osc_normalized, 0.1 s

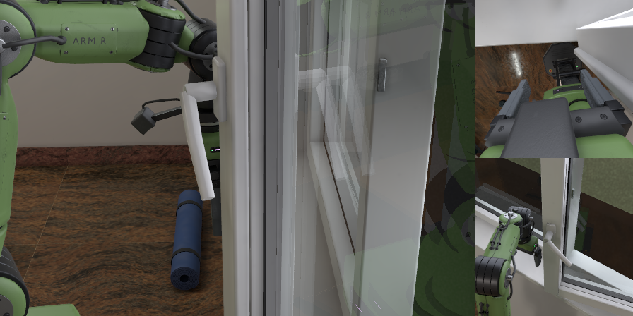R 330 92 1256, 4 -2 -100, 2 -100 2, 94. Camera 235 -829 1786, 12 89 -44, 99 -14 -1

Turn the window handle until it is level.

[-0.073, -0.010, 0.030, -0.049, -0.083, 0.035, -1.00]
